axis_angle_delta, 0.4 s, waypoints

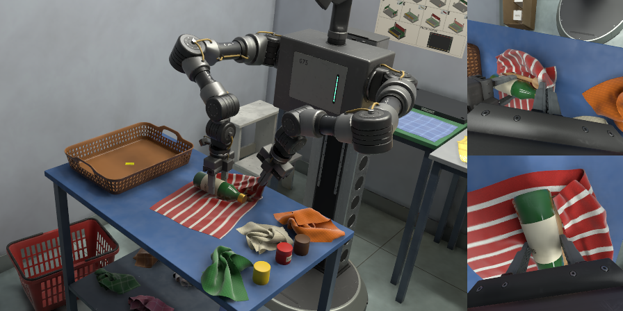R 483 -104 34, 0 1 -100, -99 -12 0, 57. L 410 25 87, -1 -43 -90, 1 90 -43, 2. Base. Camera 1591 918 947, -67 -58 -47, -68 73 7

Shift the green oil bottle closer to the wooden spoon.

right position: 0.7 0.1 1.3; rotation: -0.94 0.31 0.12 0.5; gripper: 4.7
left position: 0.0 0.1 0.0; rotation: 0.66 -0.19 0.73 0.7; gripper: 0.0
base: 0.0 0.0 0.0
